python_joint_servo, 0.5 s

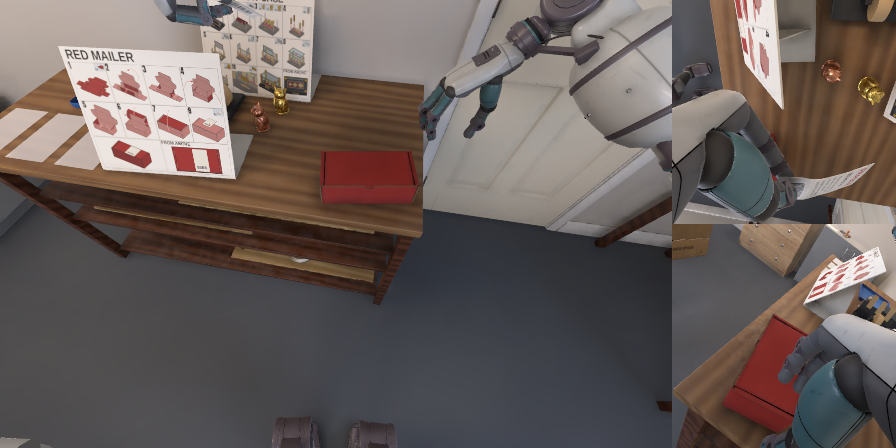R joints 88 49 -45 94 102 -90 -51, 709 -236 970, -5 0 -100, -2 100 0, 62, tips 21 17 153, 30 100 155, 6 99 155. L joints 145 46 -120 71 -36 73 -45, 880 254 1137, 34 -88 -34, 39 -20 90, 0, tips 21 -48 153, 25 -65 154, 9 -55 85. Torso joints 407. Base. Camera 216 3 1345, 54 2 -84, 3 -100 0
right.servo_j([1.528, 0.855, -0.789, 1.646, 1.774, -1.564, -0.887])
right.gripper.move(0.062)
right.move_thumb(0.021, 0.017, 0.153)
right.move_index(0.030, 0.100, 0.155)
right.move_middle(0.006, 0.099, 0.155)
left.servo_j([2.533, 0.802, -2.096, 1.245, -0.624, 1.273, -0.789])
left.gripper.move(0.000)
left.move_thumb(0.021, -0.048, 0.153)
left.move_index(0.025, -0.065, 0.154)
left.move_middle(0.009, -0.055, 0.085)
torso.move(0.407)
base.move(0.000, 0.000, 0.000)

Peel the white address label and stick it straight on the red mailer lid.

right.servo_j([1.532, 0.826, -0.799, 1.640, 1.754, -1.555, -0.870])
right.gripper.move(0.046)
right.move_thumb(0.021, 0.026, 0.153)
right.move_index(0.030, 0.090, 0.155)
right.move_middle(0.006, 0.089, 0.155)
left.servo_j([2.541, 0.821, -2.093, 1.323, -0.628, 1.223, -0.732])
left.move_thumb(0.021, -0.050, 0.153)
left.move_index(0.025, -0.064, 0.154)
left.move_middle(0.009, -0.055, 0.084)
